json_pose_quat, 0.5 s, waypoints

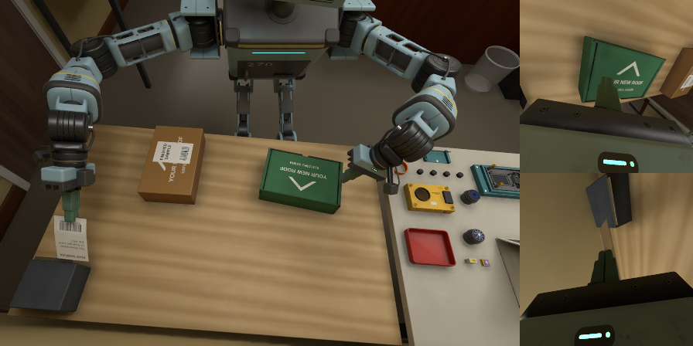R 693 -537 182, 78 -11 -61, -60 9 -79, 0. L 601 154 144, -6 -40 -92, -21 -89 40, 0. Base. Camera 930 -143 805, -47 8 -88, 7 100 5
{"right": {"position": [0.693, -0.537, 0.182], "rotation": [0.292, -0.586, 0.680, -0.331], "gripper": 0.000}, "left": {"position": [0.601, 0.154, 0.144], "rotation": [0.205, 0.972, -0.111, -0.005], "gripper": 0.000}, "base": [0.000, 0.000, 0.000]}

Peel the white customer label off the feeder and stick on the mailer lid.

{"right": {"position": [0.636, -0.364, 0.182], "rotation": [0.286, -0.574, 0.690, -0.336]}, "left": {"rotation": [0.205, 0.973, -0.111, -0.005]}}
